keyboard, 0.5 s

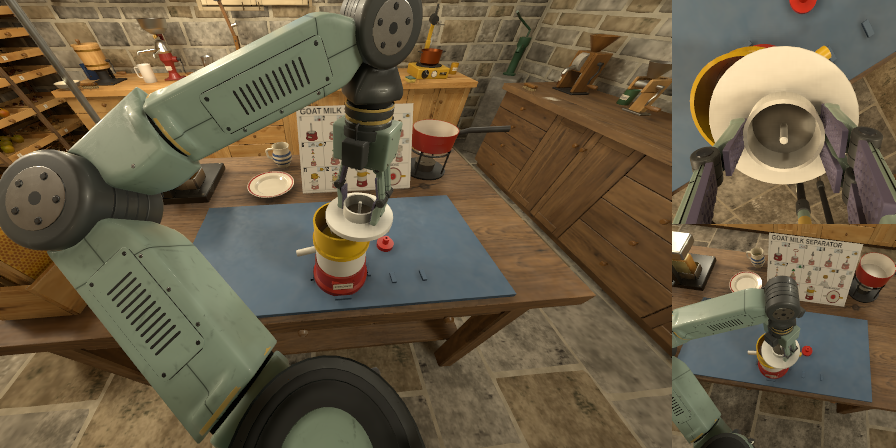R 44 264 314, 0 100 0, 87 0 -50, 58. Base. Head -5 45. Camera 528, 0 71 71, 100 0 0

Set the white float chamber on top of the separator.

> a9 f3 w5 x9
